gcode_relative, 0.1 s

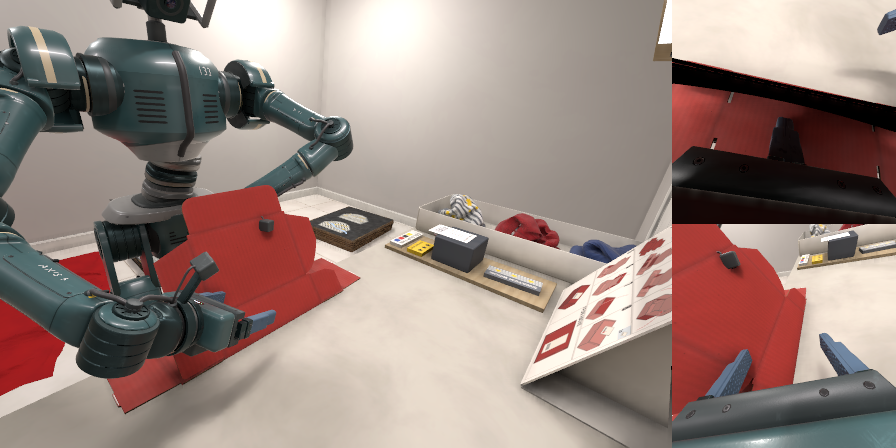R 490 -79 889, -31 86 -40, 94 34 0, 95. L 408 30 818, 68 2 -73, 2 -100 -1, 0. Base. Camera 889 -302 1223, -63 69 -37, 72 69 7

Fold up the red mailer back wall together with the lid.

T1 G91 G1 X9.6 Y-7.6 Z2.7 A1.3 B0.0 C-1.8 S95.0
